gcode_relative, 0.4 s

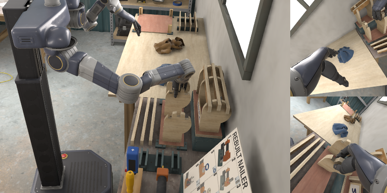R 590 -76 941, -2 -1 -100, 12 99 -2, 10, tips 15 31 125, 22 55 126, 5 56 124, -13 53 122, -28 53 109. L 372 287 1104, 0 0 -100, -100 0 0, 96, tips 15 12 123, 21 -106 124, 4 -106 125, -13 -107 122, -28 -104 102. Base. Camera 290 -1307 1816, 10 81 -58, 99 -10 3

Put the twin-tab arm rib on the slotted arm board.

T1 G91 G1 X0.0 Y-0.1 Z-7.2 A0.0 B0.0 C0.0 S0.0
T1 M100 (index) -0.2 -0.5 -1.1
T1 M100 (middle) -0.1 0.2 1.1
T1 M100 (ring) 0.9 -1.1 -0.3
